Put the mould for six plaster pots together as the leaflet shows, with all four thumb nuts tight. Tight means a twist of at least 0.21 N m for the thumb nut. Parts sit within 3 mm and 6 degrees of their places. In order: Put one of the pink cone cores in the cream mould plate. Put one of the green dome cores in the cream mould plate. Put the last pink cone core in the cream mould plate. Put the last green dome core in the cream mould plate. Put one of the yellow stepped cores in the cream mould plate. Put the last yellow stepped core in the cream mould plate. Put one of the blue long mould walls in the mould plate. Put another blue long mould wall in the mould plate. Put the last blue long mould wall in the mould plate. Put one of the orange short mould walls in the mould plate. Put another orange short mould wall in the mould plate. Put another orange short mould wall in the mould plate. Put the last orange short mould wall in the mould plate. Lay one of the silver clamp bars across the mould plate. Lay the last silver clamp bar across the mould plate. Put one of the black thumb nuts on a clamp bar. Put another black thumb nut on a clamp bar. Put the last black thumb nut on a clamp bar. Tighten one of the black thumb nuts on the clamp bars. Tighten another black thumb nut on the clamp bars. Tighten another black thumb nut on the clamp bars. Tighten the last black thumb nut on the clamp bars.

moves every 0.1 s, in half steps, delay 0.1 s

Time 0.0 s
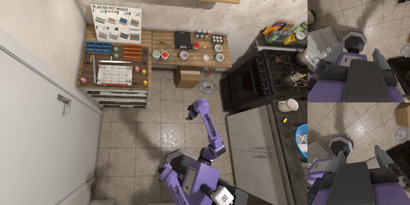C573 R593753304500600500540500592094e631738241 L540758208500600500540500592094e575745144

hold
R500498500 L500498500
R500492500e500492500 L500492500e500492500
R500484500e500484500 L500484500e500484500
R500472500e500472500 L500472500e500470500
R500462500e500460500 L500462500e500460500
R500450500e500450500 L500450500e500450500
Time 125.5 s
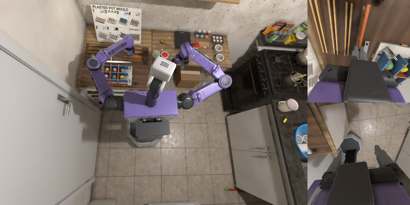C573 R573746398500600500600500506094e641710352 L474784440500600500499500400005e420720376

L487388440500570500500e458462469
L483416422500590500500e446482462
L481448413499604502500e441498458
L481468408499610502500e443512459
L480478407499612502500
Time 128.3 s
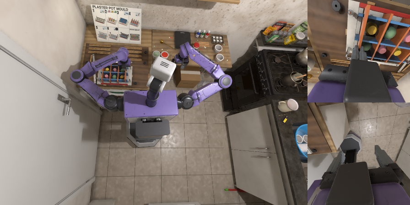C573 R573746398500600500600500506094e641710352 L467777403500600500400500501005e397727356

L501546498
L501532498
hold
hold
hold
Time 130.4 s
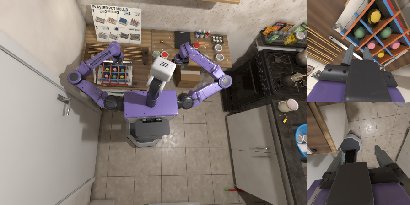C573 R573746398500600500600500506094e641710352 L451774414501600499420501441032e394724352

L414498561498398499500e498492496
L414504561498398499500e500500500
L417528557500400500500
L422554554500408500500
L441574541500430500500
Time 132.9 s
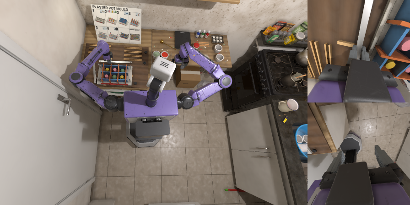C573 R573746398500600500600500506094e641710352 L428794430504600501505500400015e395728353

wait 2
L501468498e496494495
L499434494e494486491
L501390478500502497500e487468478
L499366454499504494500e476464459
L502384421499508492500
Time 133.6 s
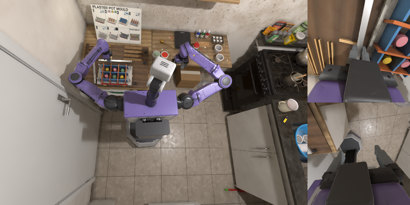C573 R573746398500600500600500506094e641710352 L428787430504600501505501400015e394727352

L503422400498510489500
L502474414498510489500
L502510444
L502520474
L502518491
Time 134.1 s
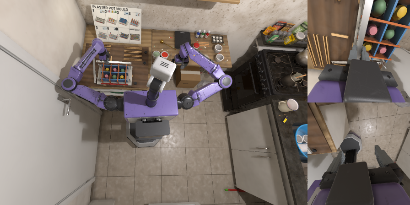C573 R573746397500600500600500506094e641709352 L428773416509600501500501400015e388723340

hold
hold
hold
hold
hold
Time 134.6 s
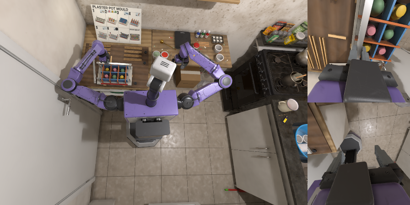C573 R573746398500600500600500506094e641709352 L428775415510599500499500400015e387724339

L500500500500498500500
L501500498
L501502498
L501510498
L500522500
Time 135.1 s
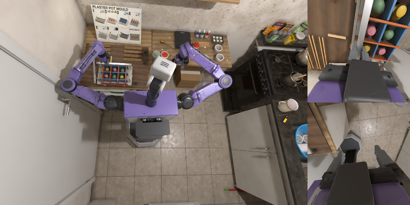C573 R573746398500600500600500506094e641709352 L428776415510599500500500400015e387724339

L500532500
L500536500
L500528500
hold
hold
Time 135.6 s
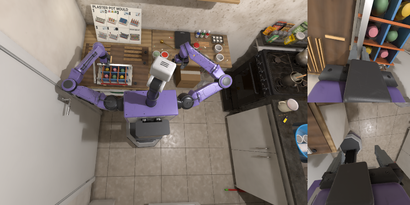C573 R573746398500600500600500506094e641709352 L428781415510599500500500400015e387725339

hold
hold
L500502500500500500515
L500502500500500500510
hold
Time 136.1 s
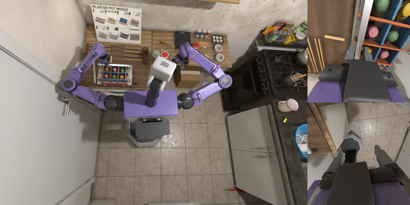C573 R573746398500600500600500506094e641709352 L428781415510600500500500400030e387725339

hold
L500496500500502500500
L496474499500506500500
L488452503500514500500
L463440509500540503500
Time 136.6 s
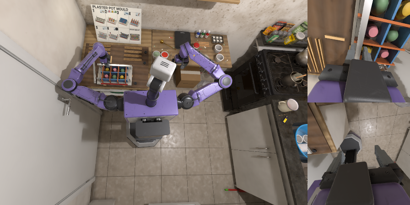C573 R573746398500600500600500506094e641709352 L428780415510600500498500400025e387725339

L439444514501566506507e502498507
L419466521502588507500e502502504
L409488524502600507500e502508507
L405504526502604507500e502508507
L404512528505606506500e503510510
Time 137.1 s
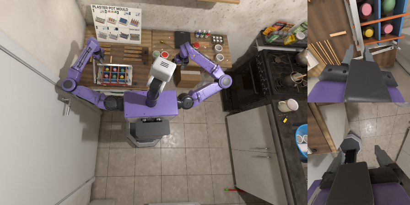C573 R573746398500600500600500506094e641710352 L416773418506600497455501411032e387724339

L404516528505606506500e501514506
L404522528506606505500e501516506
L407544527506602505500e505522504
L414570525508596503500e502526504
L436586519508572503500e502532501
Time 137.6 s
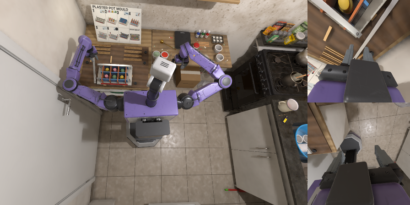C573 R573746398500600500600500506094e641710352 L399777423502600498409501458032e388727341

L458588513505548504500
L480566507
hold
hold
hold
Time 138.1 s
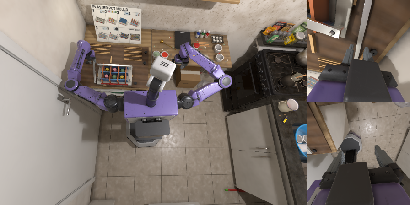C573 R573746398500600500600500506094e641709352 L392790425500600500401500484032e388731342

hold
hold
L500516497
L501530496
L499542494
L500540497
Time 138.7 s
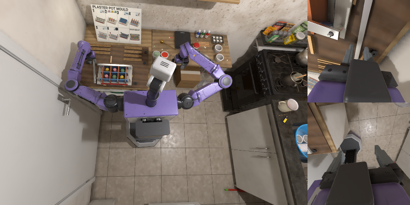C573 R573746398500600500600500506094e641709352 L392792425500600500401500484032e388732341

L498530499501500498500
L500518500
hold
hold
hold
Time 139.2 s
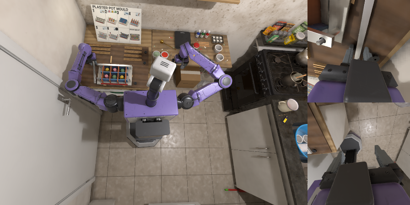C573 R573746398500600500600500506094e641709352 L392797425500600500401500484032e388733341

L500500500500500500468
hold
hold
hold
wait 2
L500474500
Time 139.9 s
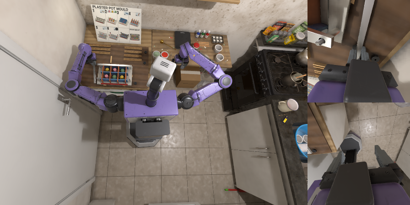C573 R573746398500600500600500506094e641709352 L392797425500600500401500484015e388733341

L500444500
L500398500
L504364495500498500500
L514348485500488500500
L527352468499472502500e492464481
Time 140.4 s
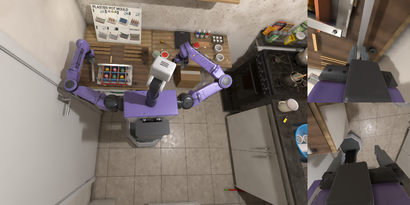C573 R573746398500600500600500506094e641709352 L392783425500600501401501484015e388730340

L552394441497446500500
L574440415497422500500
L588480396498404499500
L598500386498396499500
L602508382498392499500
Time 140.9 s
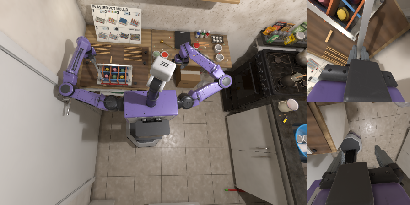C573 R573746398500600500600500506094e641710352 L403767413499600501415500447015e385725332

L605512381497392498500
L605514381497392498500
L602514384497394498500
L592518394497402498500
L577524411498418499500
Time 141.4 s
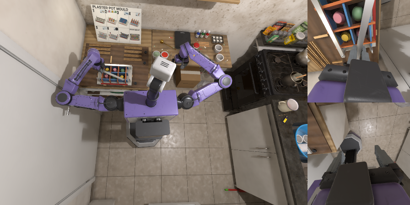C573 R573746398500600500600500506094e641710352 L421770391499600501468501405015e382725318

L554532438498444499500
L532536464498468499500
L515530484
L505518494
hold
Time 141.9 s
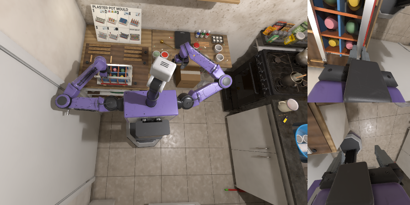C573 R573746398500600500600500506094e641710352 L430775382499600500499500400015e382726313

hold
hold
hold
L502500501
hold
L503500500501498498500
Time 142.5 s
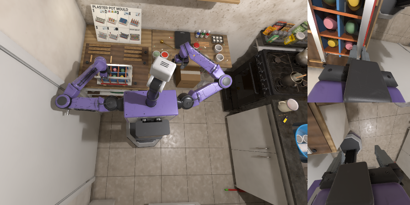C573 R573746398500600500600500506094e641710352 L430776382499600500499500400015e382726313

L503502500
L501512498
L500524500
L500534500
L500536500
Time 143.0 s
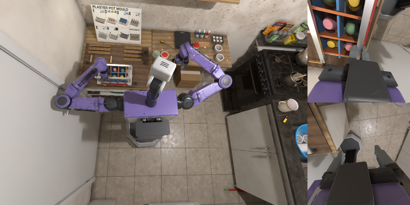C573 R573746398500600500600500506094e641710352 L430778382500600501500501400015e382726313

L500528500
hold
hold
hold
hold
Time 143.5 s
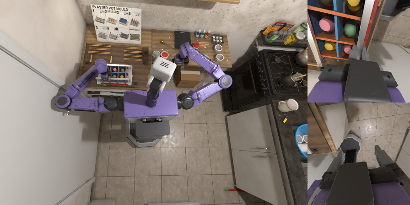C573 R573746398500600500600500506094e641710352 L430781382501600501500501400015e382727312

L500492500
L500480500
L500468500
L500460500
L501468498
hold
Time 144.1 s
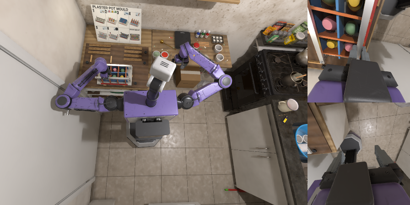C573 R573746398500600500600500506094e641710352 L430777382500600501500501400015e382727313

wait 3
L499498502
L499500502500502500500
hold
L500502500
L500512500
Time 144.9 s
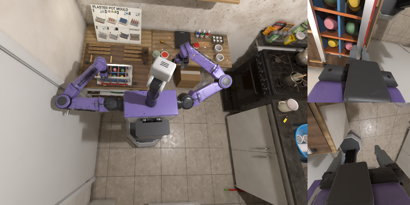C573 R573746398500600500600500506094e641710352 L430776382500600501499501400015e382726313

L500522500
L500532500
L501534498
L500528497
hold
